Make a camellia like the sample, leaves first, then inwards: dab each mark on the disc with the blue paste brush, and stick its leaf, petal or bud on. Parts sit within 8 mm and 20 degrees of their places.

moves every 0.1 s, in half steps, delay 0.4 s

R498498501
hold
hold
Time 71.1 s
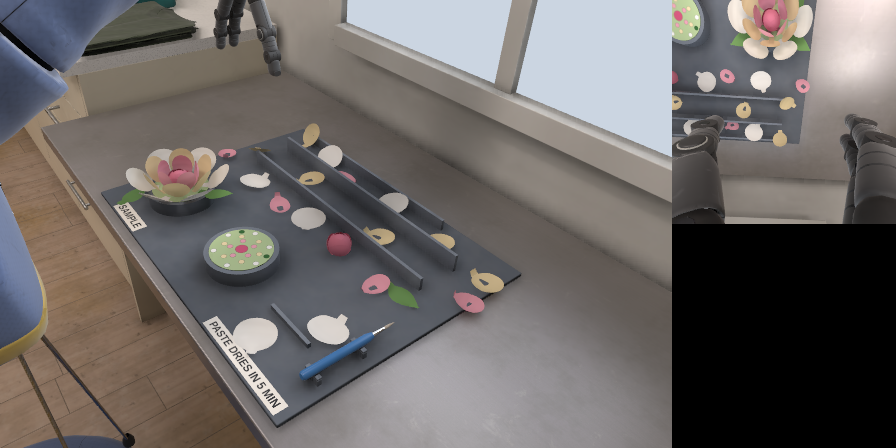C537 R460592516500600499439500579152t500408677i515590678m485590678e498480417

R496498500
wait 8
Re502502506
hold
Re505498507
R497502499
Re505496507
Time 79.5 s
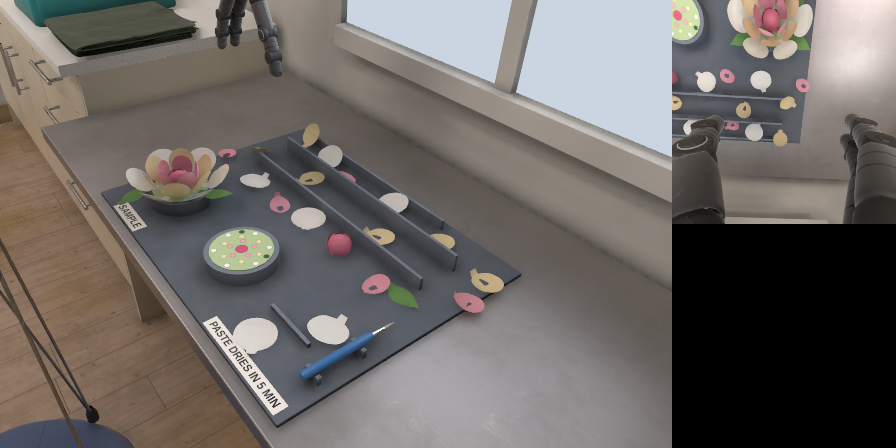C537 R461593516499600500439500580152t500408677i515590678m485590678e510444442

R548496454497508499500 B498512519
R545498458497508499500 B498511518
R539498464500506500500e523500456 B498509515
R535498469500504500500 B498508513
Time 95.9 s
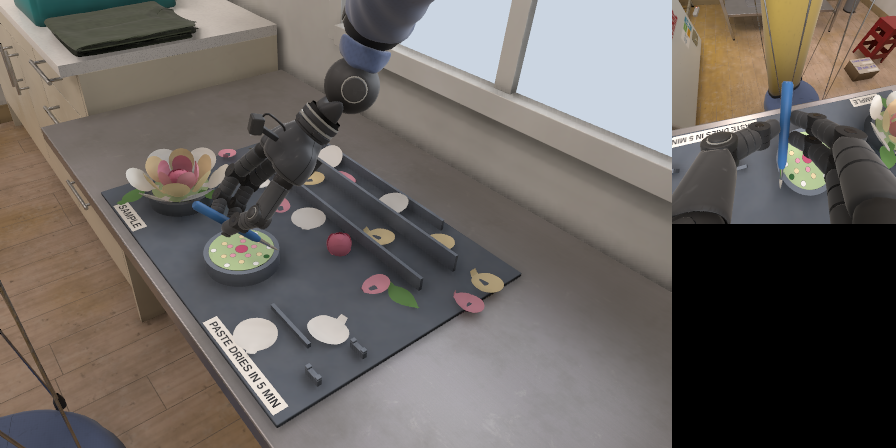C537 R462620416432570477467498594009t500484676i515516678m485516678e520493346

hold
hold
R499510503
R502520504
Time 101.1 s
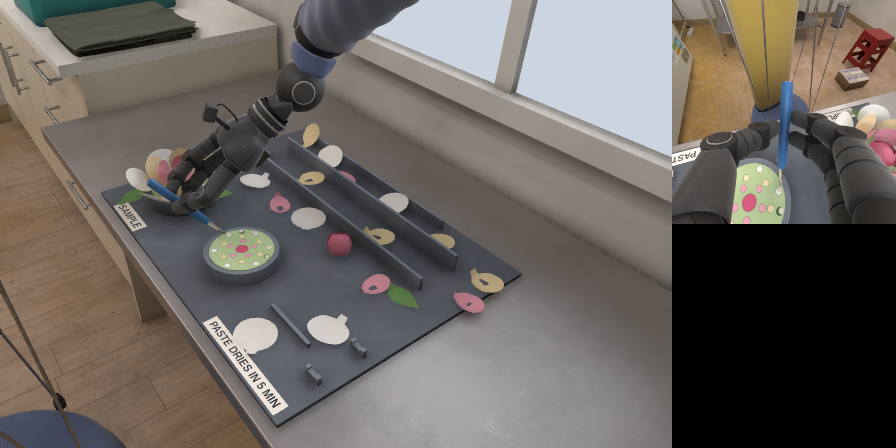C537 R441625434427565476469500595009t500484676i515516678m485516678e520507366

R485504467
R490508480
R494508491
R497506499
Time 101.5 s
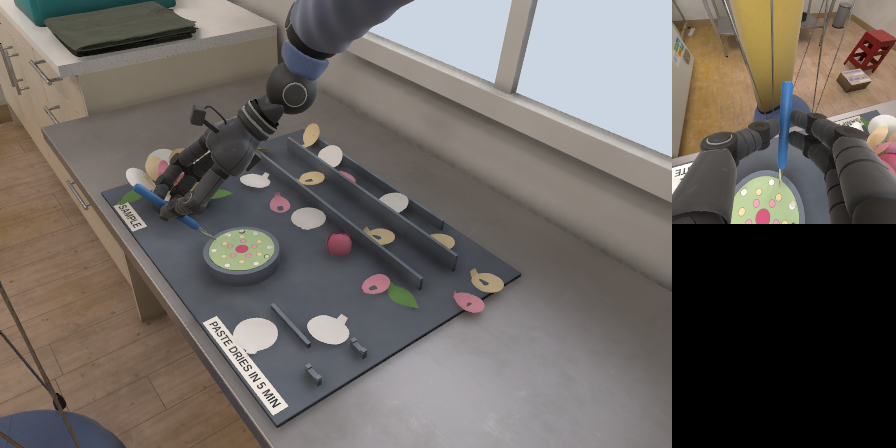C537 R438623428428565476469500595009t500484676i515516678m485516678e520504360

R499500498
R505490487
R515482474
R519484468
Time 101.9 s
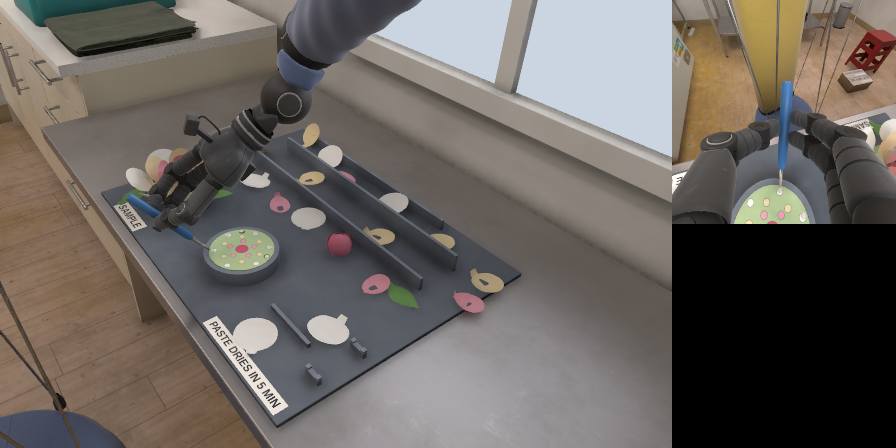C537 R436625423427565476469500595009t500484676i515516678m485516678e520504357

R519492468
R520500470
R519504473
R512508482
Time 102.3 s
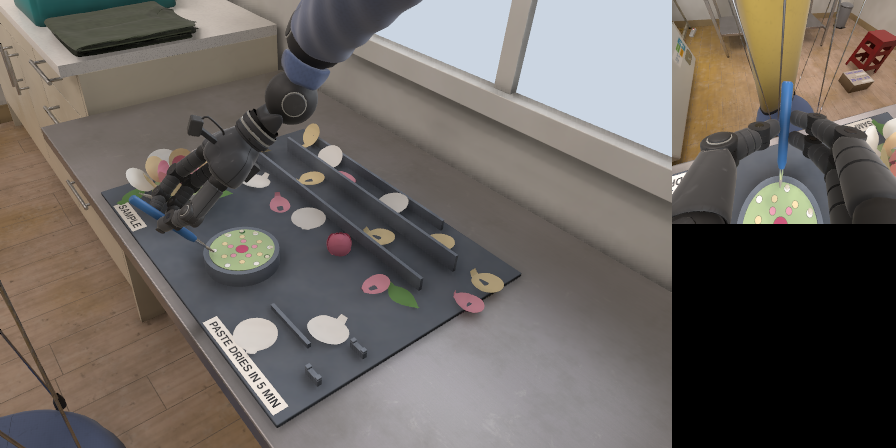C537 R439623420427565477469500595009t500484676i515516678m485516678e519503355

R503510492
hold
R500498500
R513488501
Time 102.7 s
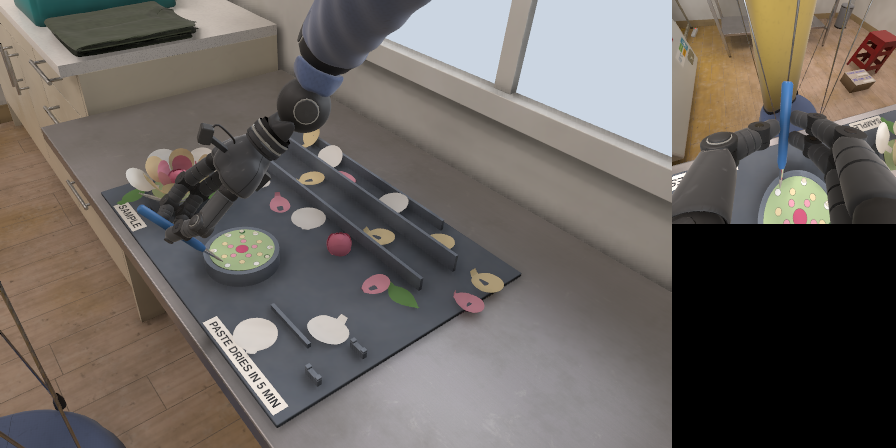C537 R443623414427565477469499595009t500484676i515516678m485516678e519500349

R527482502
R535486505
R535494505
R535500505
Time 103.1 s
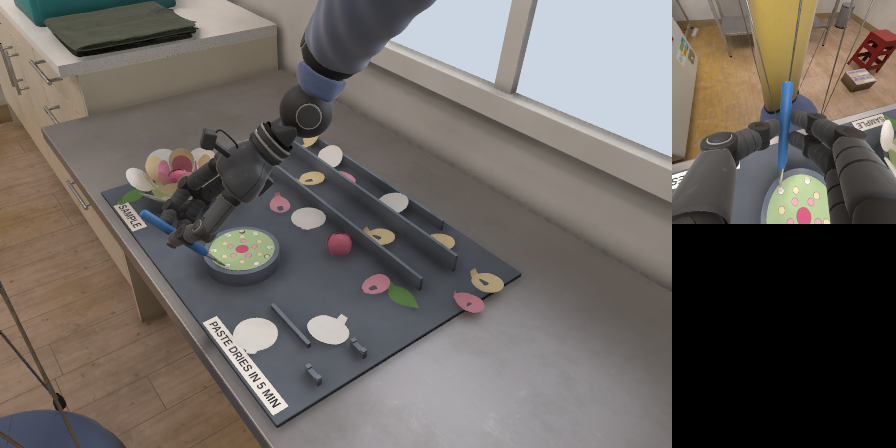C537 R444625414427565476469500595009t500484676i515516678m485516678e519501349

R533504506
R520508502
R504508500499498498500
R497504499
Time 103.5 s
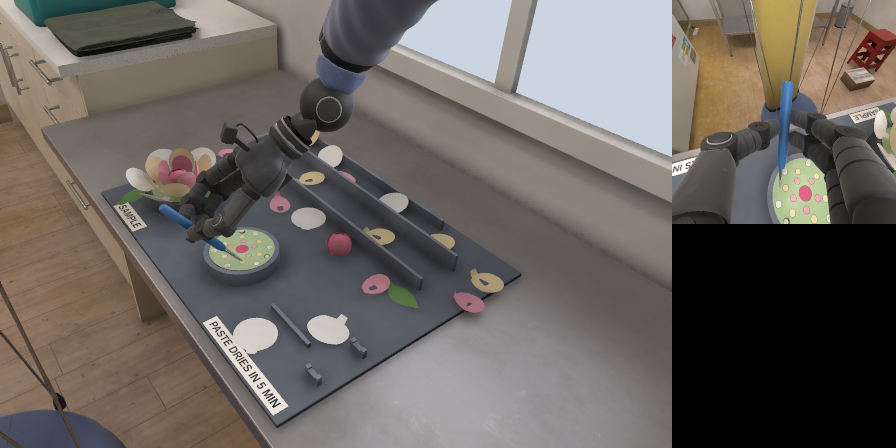C537 R452623414427564477469500595009t500484676i515516678m485516678e519499349

hold
R497490499
R497484499e502488499
hold
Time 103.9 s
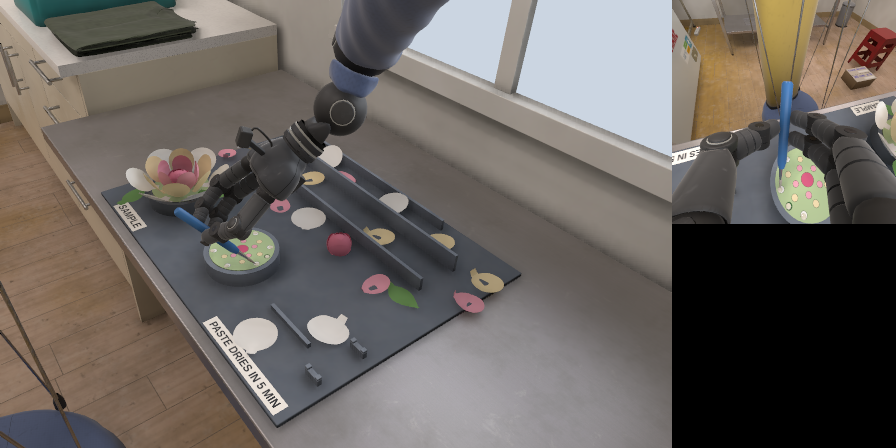C537 R456625415428565476468500595009t500484676i515516678m485516678e519499350

hold
R496488500
R497476499
R497478499
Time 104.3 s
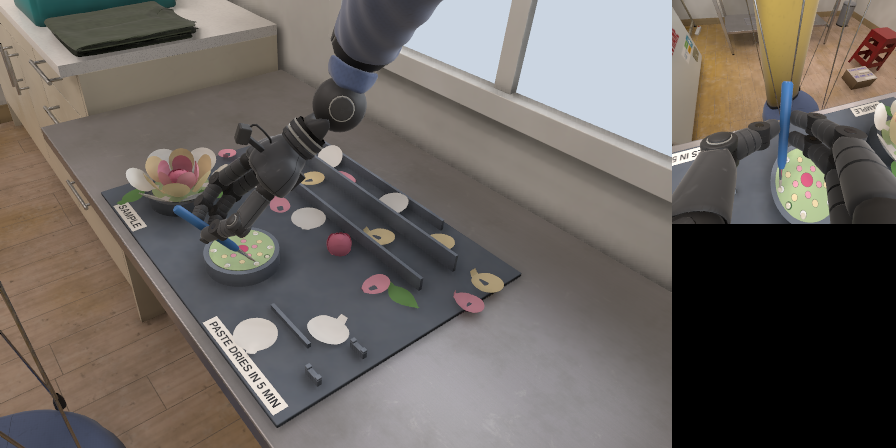C537 R456623415428565476468500595009t500484676i515516678m485516678e520498350

hold
hold
hold
R517496484505498491500
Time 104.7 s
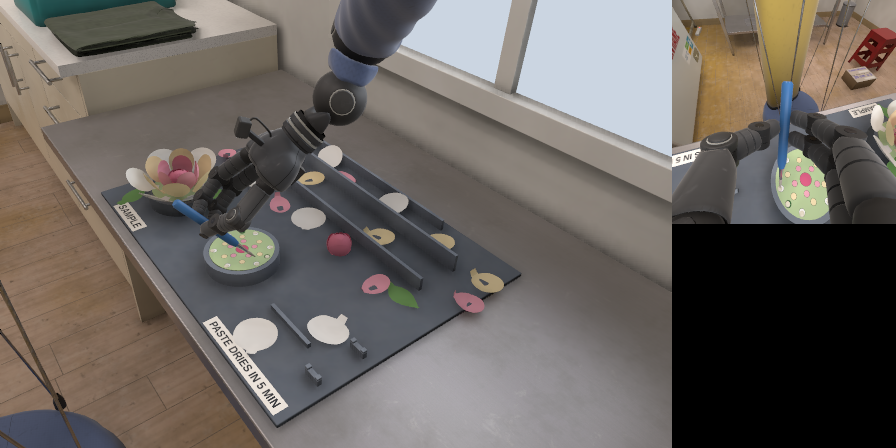C537 R456621415428565476469500595009t500484676i515516678m485516678e520497350

R538494465512494482500
R557502444517492474500
R569512435521488468500
R577520430522486463500
R576524432520486464500
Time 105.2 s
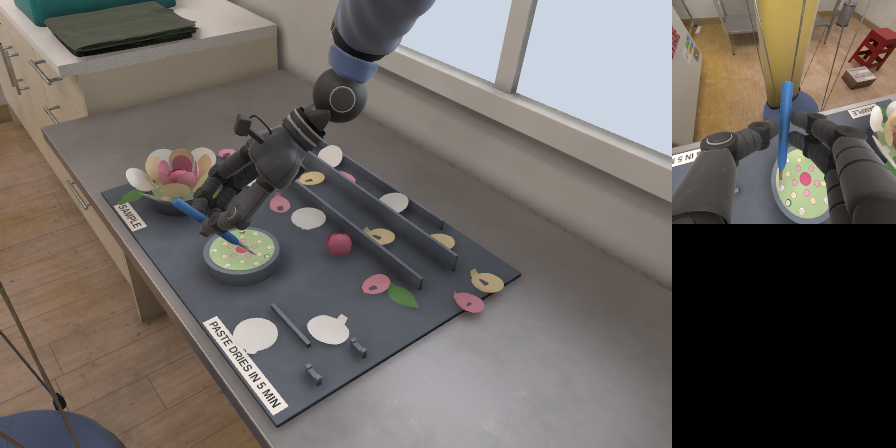C537 R457620414429567476468500595009t500484676i515516678m485516678e519496347

R576528432519486462500
R574530433519486462500
R573532431516484461500
R572532432515484462500
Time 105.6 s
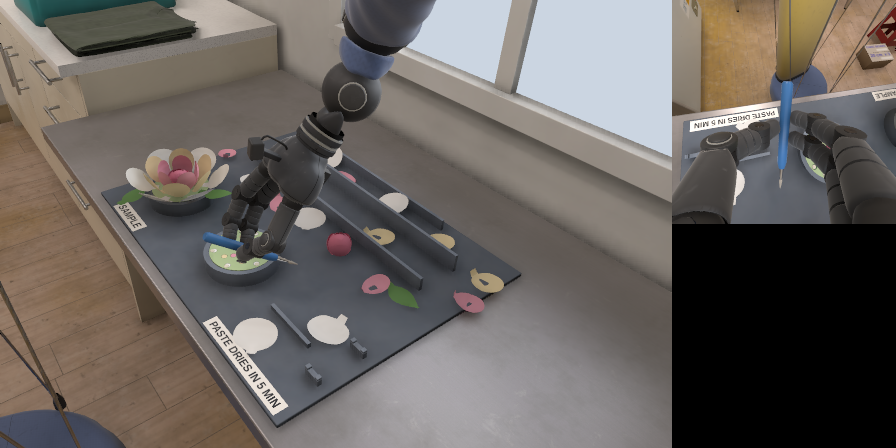C537 R472623402447583482460494591009t500484676i515516678m485516678e516486330

R566532439514486466500t500507498i500492497m500492497
R556530447511488469500
R540524460508492477500
R524518475507494484500
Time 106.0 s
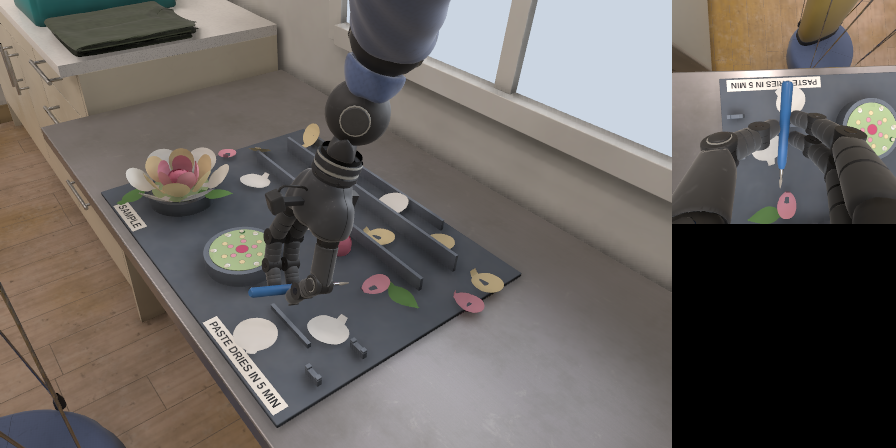C537 R489631388472595490448494585009t500484676i515516678m485516678e509478314

R512512487504496490500
R503506497
hold
hold
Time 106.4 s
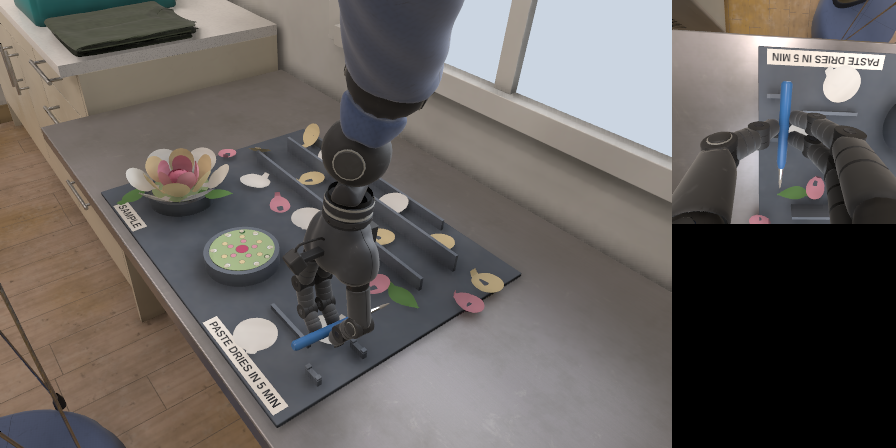C537 R502637377492600496440498580009t500483677i515515677m485515677e505472306

R497496499
hold
hold
hold
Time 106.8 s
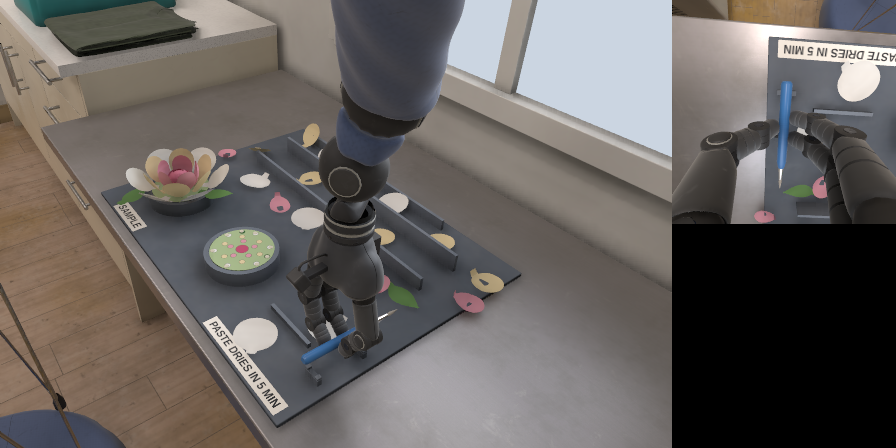C537 R505640375497600498439500579009t500483677i515515677m485515677e504471305

R495512498499500498500
R493526499
R493528499
R497520499
R497514499
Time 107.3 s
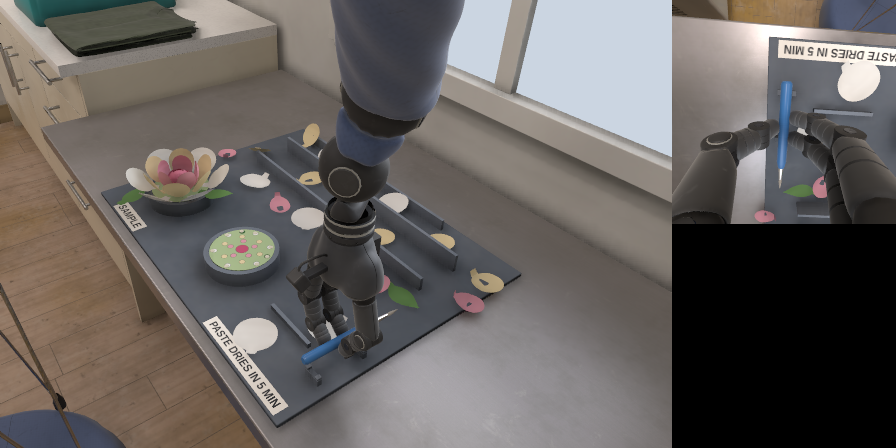C537 R505640375497600498439499579009t500483677i515515677m485515677e504471304

R497508499t500507497i500495498m500495498
R497502499t500502499i500498499m500498499
Rt500499500i500501500m500501500
Rt500498500i500502500m500502500
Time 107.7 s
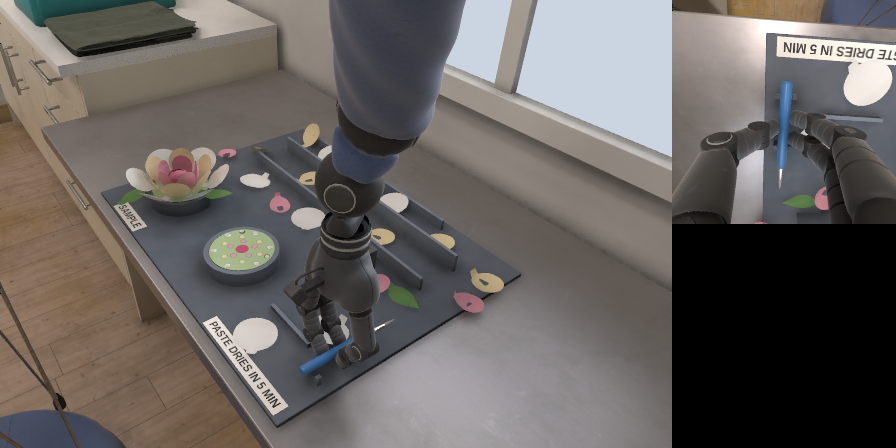C537 R504645375497600498439500579009t500483677i515515677m485515677e506474307

Rt500497500i500503500m500503500
Rt500496500i500504500m500504500
Rt500496500m500504500
hold
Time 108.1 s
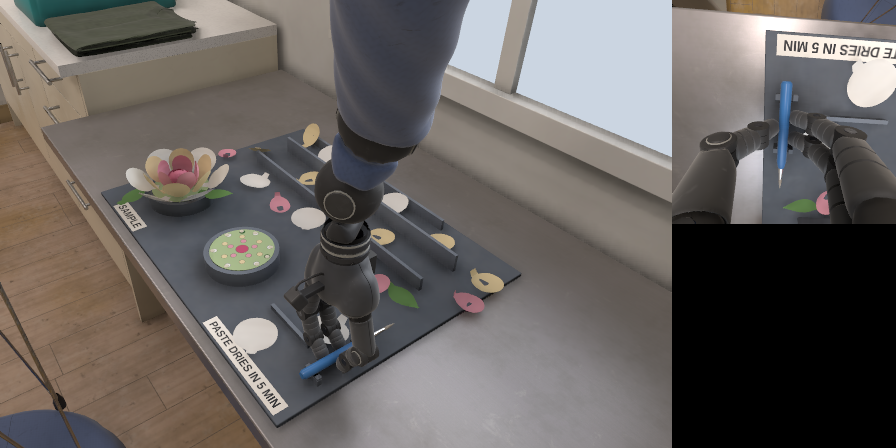C537 R504647375497600498439500579010t500483677i515516678m485516678e506475308

hold
Ri500501500
Rt500498499i500503500m500502500
hold
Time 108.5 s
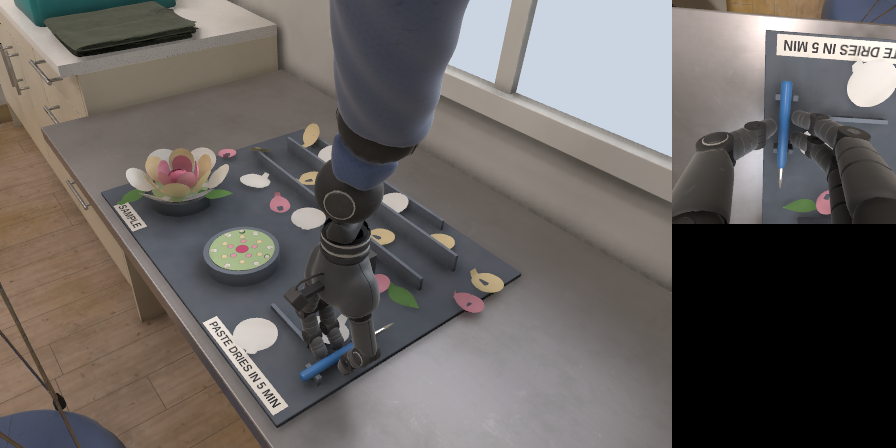C537 R504647375498600498439500579019t500478677i515520678m485520678e506475308

hold
Rt500499500
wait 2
R497488499
R497476499
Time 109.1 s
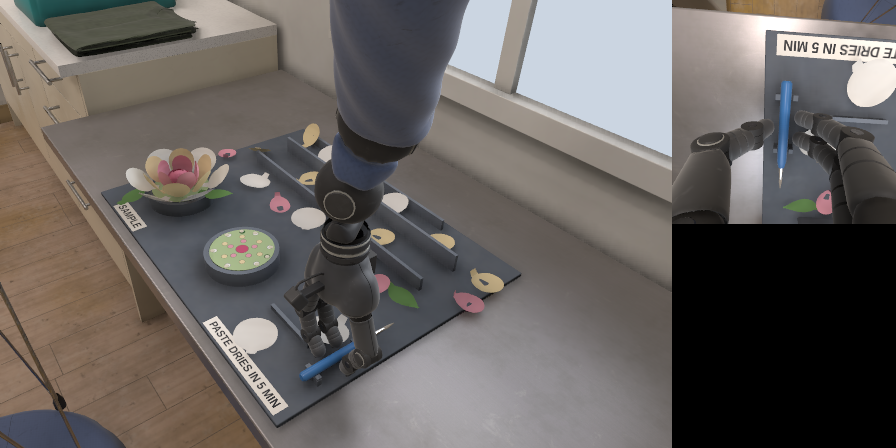C537 R504647375498600498439500579025t500475676i515523678m485523678e506475308

R497464499
R496458502500496500500e485484480
R502462510499476498500e490492487
R506470519497454499500e498504501
R511480526497436497500
R512488530495426498500i500501500m500501500
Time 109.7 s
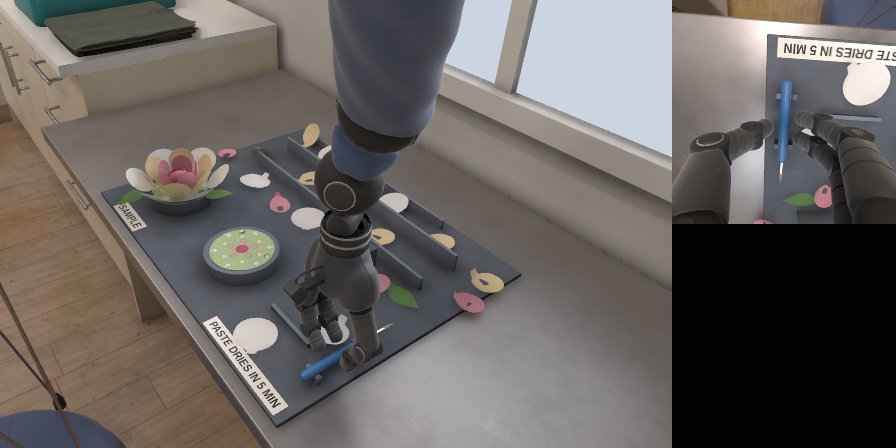C537 R504643375498600498439500579025t500475676i515523678m485523678e505473306

R513490531493422499500
R513490531494422500500
R512490530494422500500
R511492528494422500500
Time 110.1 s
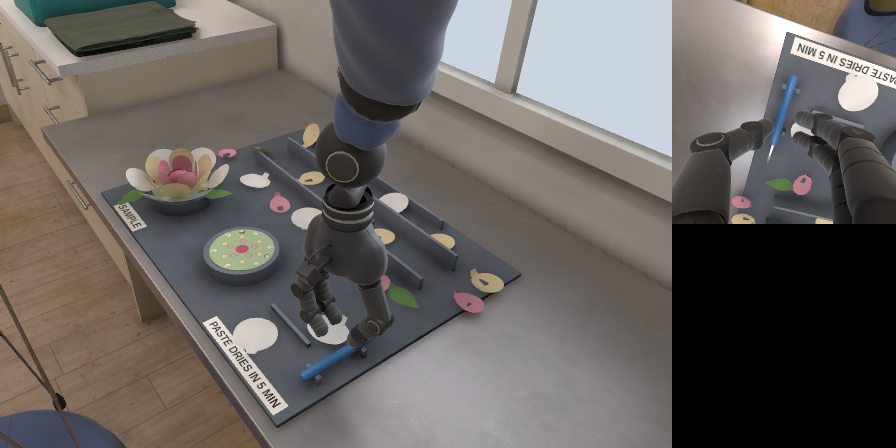C537 R505637378500600497418502557025t500475676i515523678m485523678e504472305

R512492530492422501500
R512494530492422501500t500499500m500501500
R513494531492422501500
R512496530490422502500
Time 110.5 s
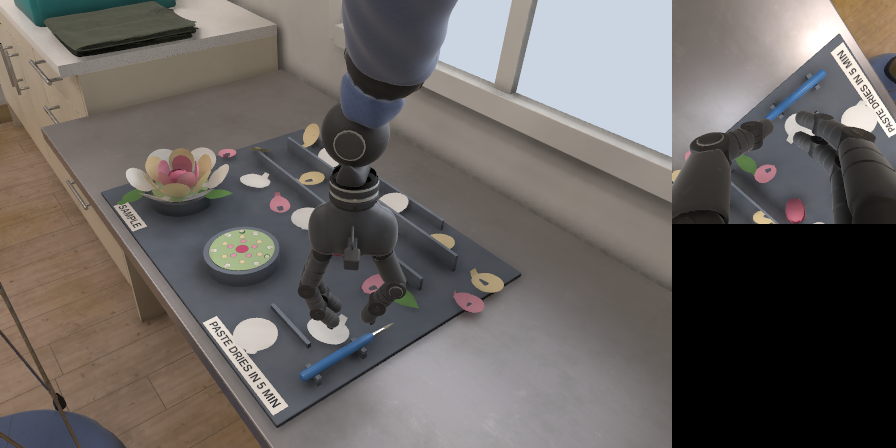C537 R508635384502600494401502511026t500475676i515524678m485524678e507475310

R512496530491424504500
R512494530489424505500
R512496530489422505500e515516537
R512496530489422505500t500499500i500501500e515512537
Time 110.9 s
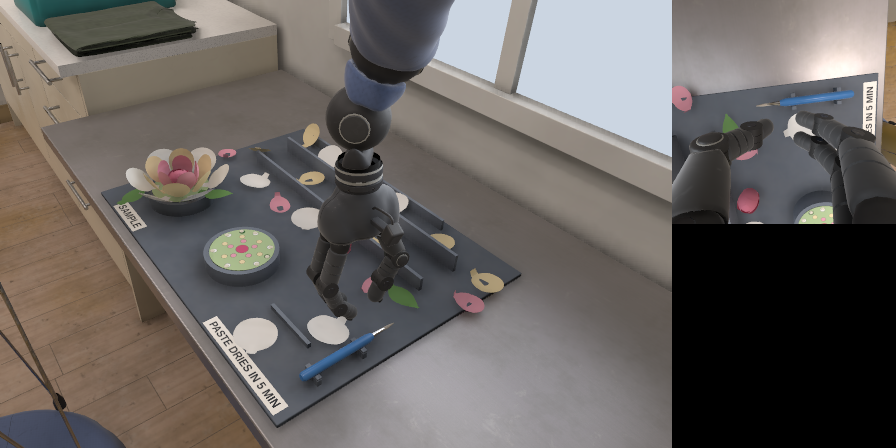C537 R512634391506599490414500448027t500474676i515524678m485524678e510479316

R512496530487424505500
R512498530487424505500
R510498530486424508500
R511498528486424508500
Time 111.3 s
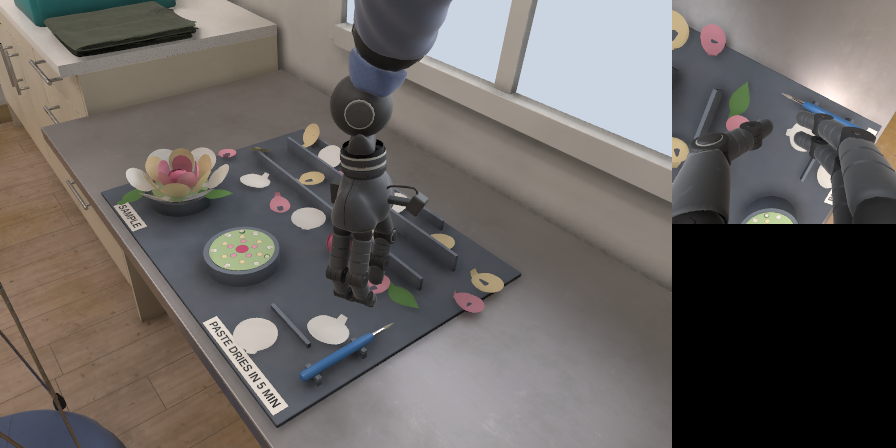C537 R515634397509599487456492410028t500474676i515524678m485525678e513483323

R509500529486430508500
R509502522488442507500
R505502517491456504500
R503502512494468502500
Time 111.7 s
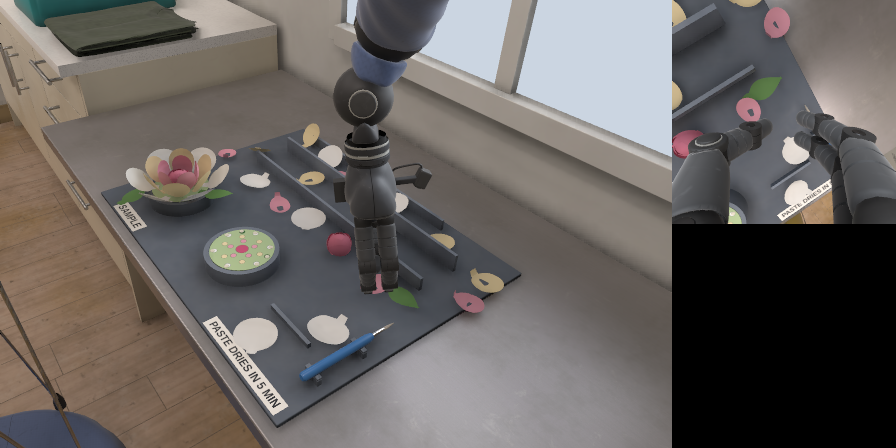C537 R518634403512598484511482402029t500473676i515525678m485525678e516486330

R500500506496482502500
R499500503
hold
R497498499500500500500
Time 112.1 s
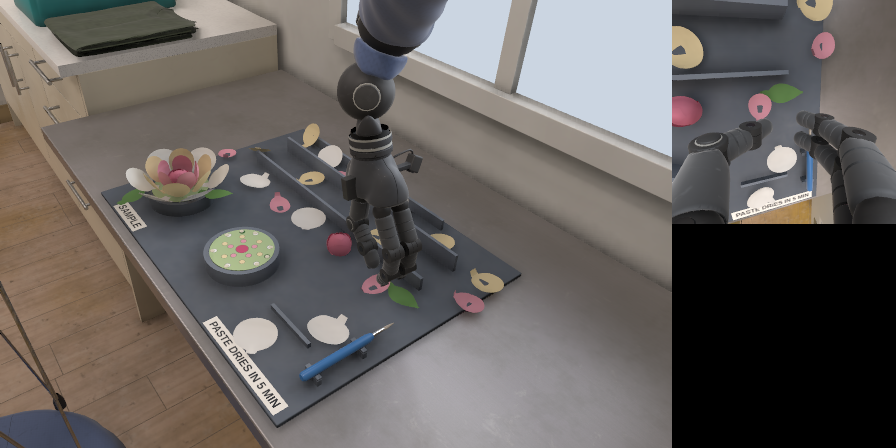C537 R521635408514597481552476418029t500473676i515525678m485525678e518489337

hold
hold
R498506501
R499516503e504502509
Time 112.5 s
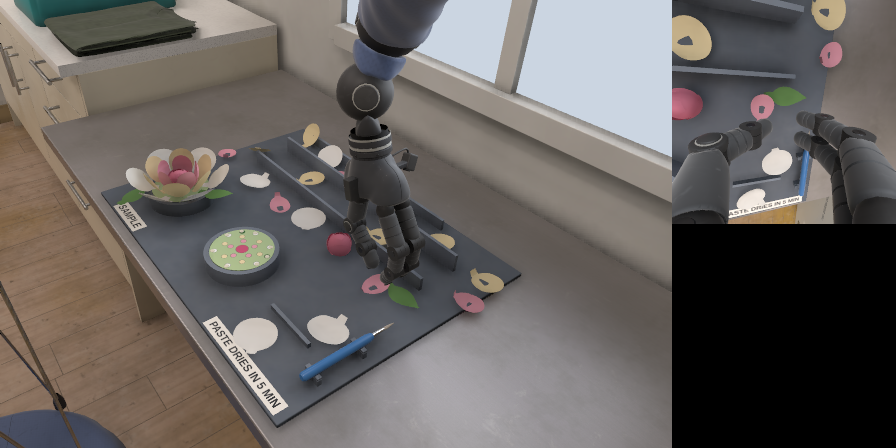C537 R521636409515597481559475423029t500473676i515525678m485525678e518490338

R498528501
R498534501502500499500
R497534499
R497526499
R496516500
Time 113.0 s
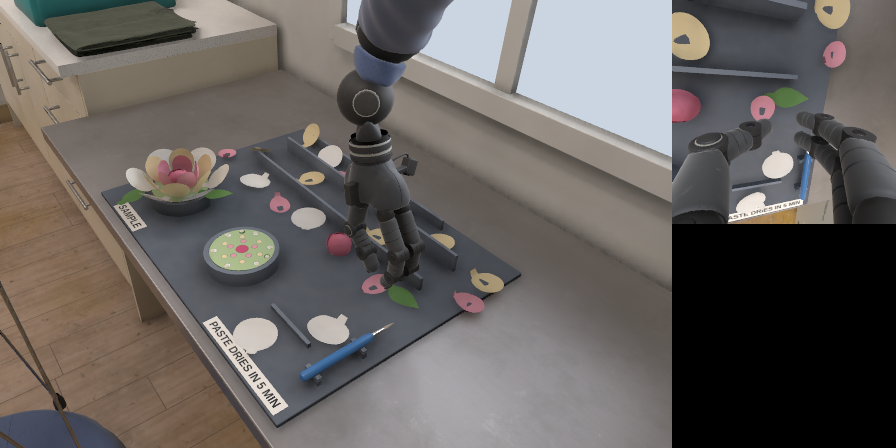C537 R522639410515597481559476423029t500473676i515525678m485525678e518490340

R496508500
R490502496
R484498492
R480496489
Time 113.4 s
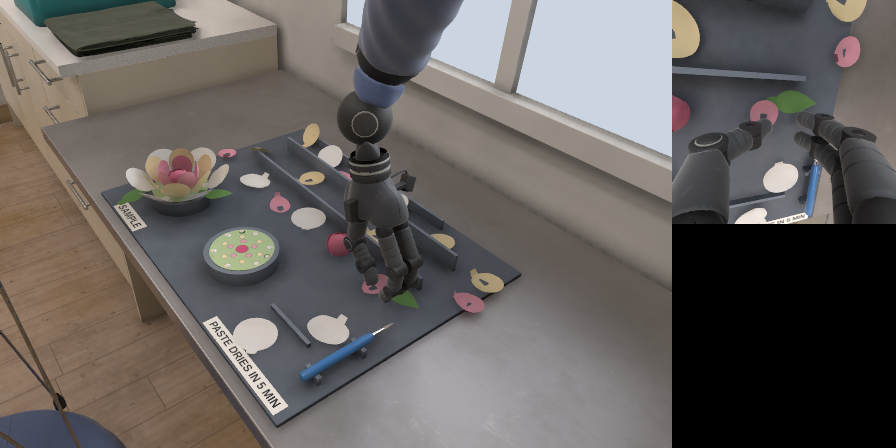C537 R522646410515597481559476423029t500473676i515525678m485525678e519493342

R481496490
R481496490
R482498492
R482498492
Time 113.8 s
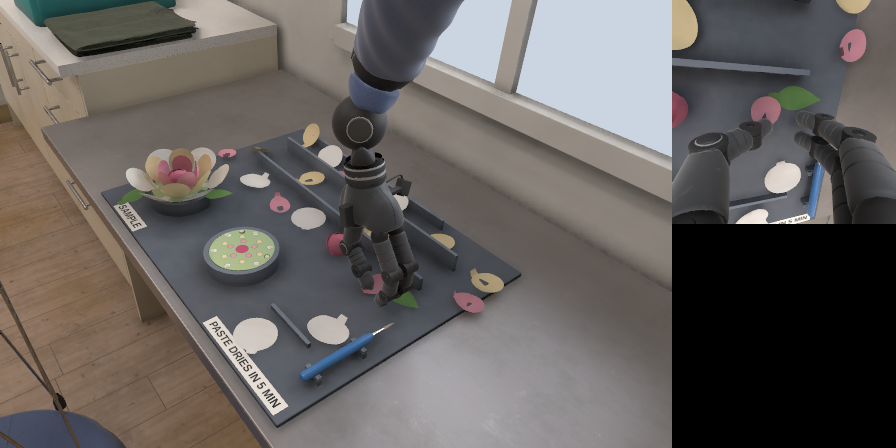C537 R520647409515597481559476423029t500473676i515525678m485525678e518493342

R482496492
R487496495
hold
hold
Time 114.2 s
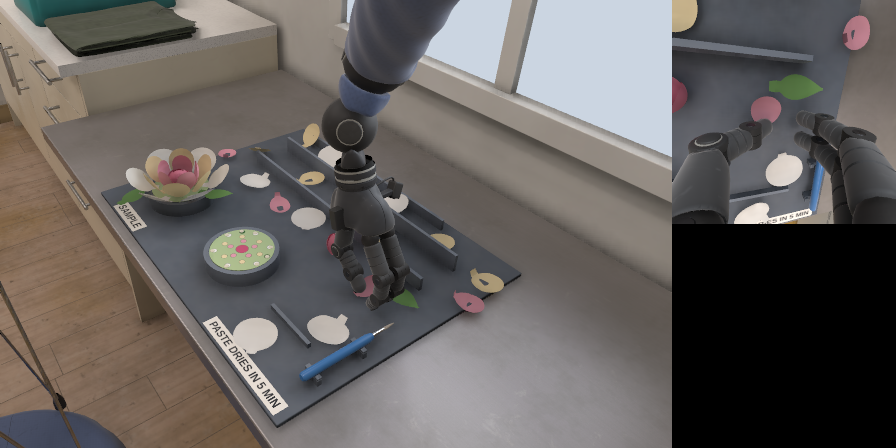C537 R517647407515597481559476423029t500473676i515525678m485525678e518493341

hold
R500494500
R503488501498498501500
R505476502
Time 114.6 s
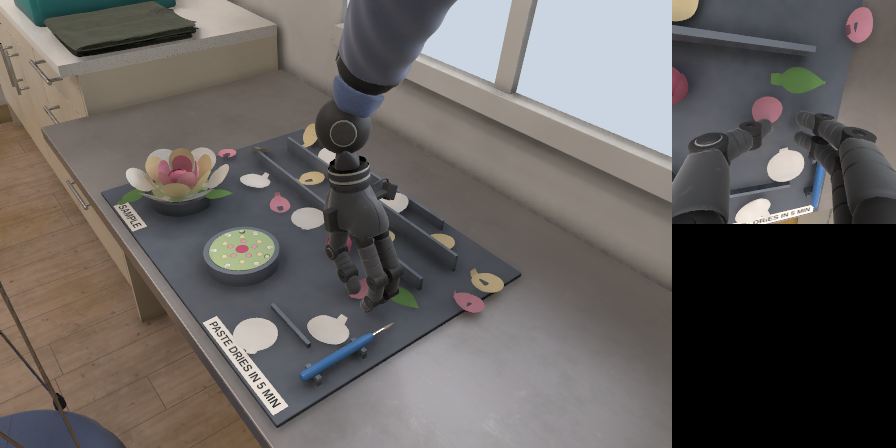C537 R515647406515597481559476423029t500473676i515525678m485525678e518493340

R509466505500500500500t500495500i500505500m500505500
R523472508507502506500m500506500
R539484510515502511500m500504500
R549494510519500514500t500493500i500507500m500508500
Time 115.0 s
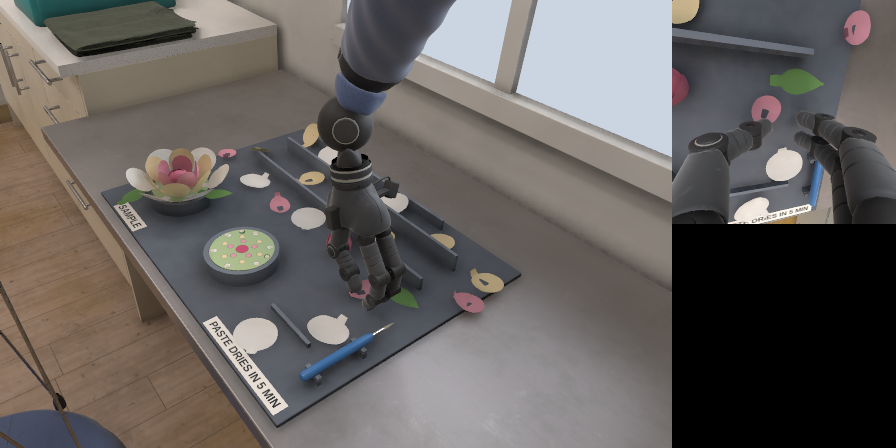C537 R515646406515597481560476424029t500473676i515525678m485525678e518493340

R549498510519500514500t500496500i500504500m500504500
R541500509515500511500t500493500i500507500m500507500
R529498508512500508500i500505500m500505500
R515498505508500503500
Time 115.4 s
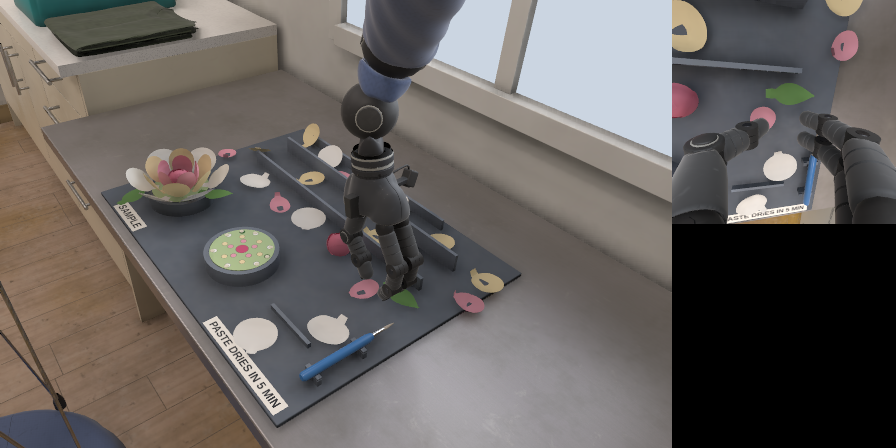C537 R521641408509599487560484422039t500468676i515530678m485530678e517489335

R505498502
R498498501502500499500
hold
hold
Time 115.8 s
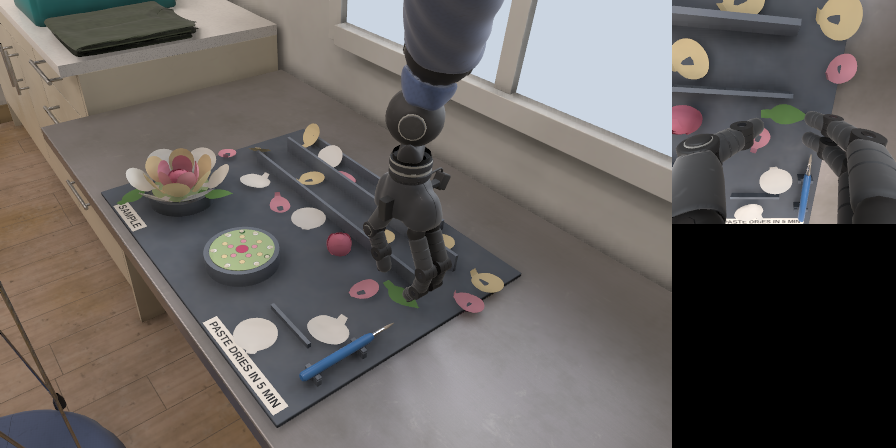C537 R529642410502600496561496421052t500462676i515536678m485536678e516487330

hold
R500504500
R500512500502502499500
R498518501
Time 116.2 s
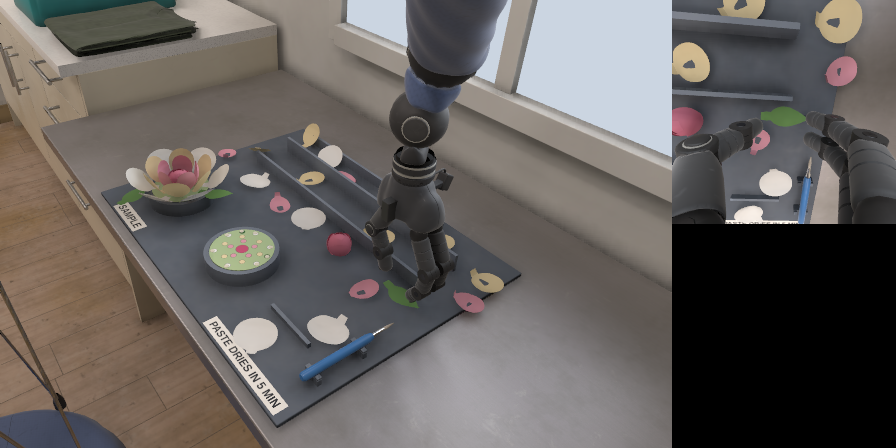C537 R530642411501600498561497421055t500461676i515538678m485538678e515486330

R497520499
R497518499
R497512499
R497508499
R497504499
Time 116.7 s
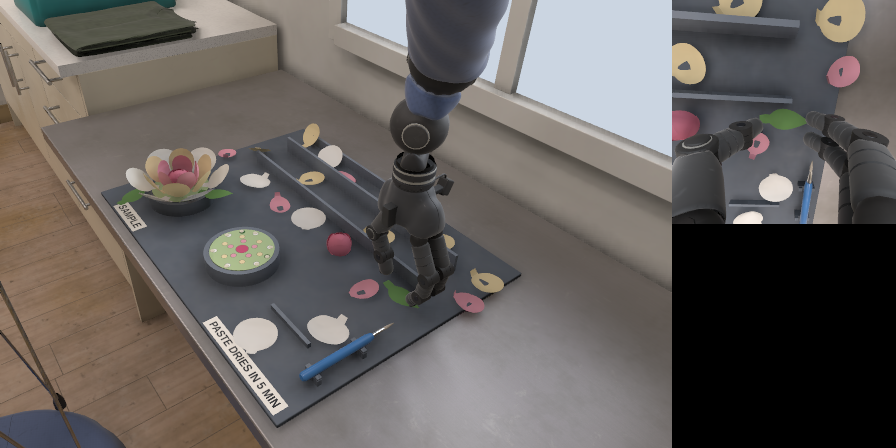C537 R530644411501600498561498420055t500461676i515538678m485538678e516487330

hold
R498498501
Rt500508500i500495500m500492500
Rt500510500m500490500
